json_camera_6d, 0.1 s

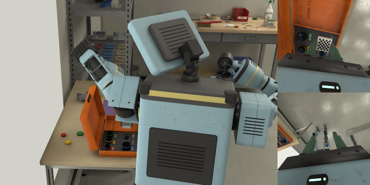R 395 43 1748, -3 91 42, 98 10 -16, 58. L -65 167 1918, -3 82 57, 100 5 -1, 43. Base. Camera 1052, 3 -91 -41
{"right": {"position": [0.395, 0.043, 1.748], "rotation": [0.192, -0.404, 0.894, 0.981, 0.102, -0.165], "gripper": 0.058}, "left": {"position": [-0.065, 0.167, 1.918], "rotation": [0.040, -0.566, 0.823, 0.999, 0.050, -0.014], "gripper": 0.043}, "base": [0.000, 0.000, 0.000]}

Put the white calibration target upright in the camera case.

{"right": {"position": [0.395, 0.044, 1.748], "rotation": [0.192, -0.402, 0.895, 0.981, 0.103, -0.165], "gripper": 0.058}, "left": {"position": [-0.063, 0.194, 1.929], "rotation": [0.022, -0.572, 0.820, 0.999, 0.037, -0.001], "gripper": 0.039}, "base": [0.000, 0.000, 0.000]}
